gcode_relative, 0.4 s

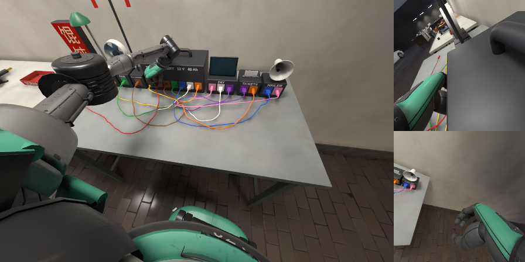R 393 -386 416, 1 1 -100, 96 -27 0, 24, tips 15 27 124, 24 66 125, 6 66 125, -10 40 66, -21 39 59. L 621 461 55, 9 9 -99, 34 -94 -5, 5, tips 13 -36 124, 24 -56 125, 4 -56 126, -10 -43 56, -22 -42 51. Base. Head 21 46. Camera 132 29 452, 54 25 -80, 36 -93 -5

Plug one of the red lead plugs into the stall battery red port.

T1 G91 G1 X0.0 Y0.0 Z0.0 A0.0 B0.0 C0.0 S23.9
T2 G91 G1 X3.4 Y-0.6 Z0.4 A0.0 B0.0 C0.0 S0.0
